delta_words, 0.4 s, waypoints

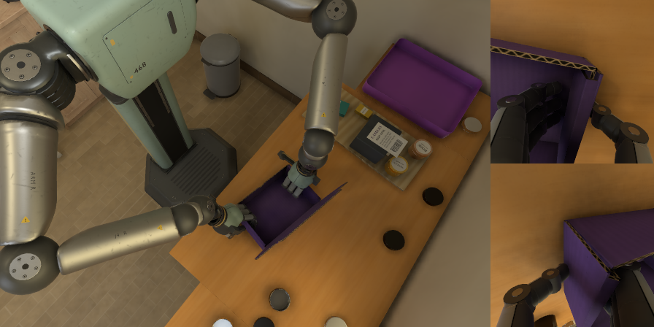R 3 926 152, 49 87 -2, 64 -35 68, 7, tips 0 -11 142, 23 14 146, 0 14 145, -23 13 145. L 181 935 292, 0 100 -2, 69 1 72, 28, tips 0 24 145, 23 -22 147, 0 -21 147, -23 -22 147. Base. Camera 957, 0 93 36, 100 0 0

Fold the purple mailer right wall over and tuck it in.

R up 2 near 1 tipaway 0 close 7t500518491i500486493m500485493r500485493 L down 15 away 2 tipright 2 open 1t500500500i500479506m500499500r500500500 B500500500
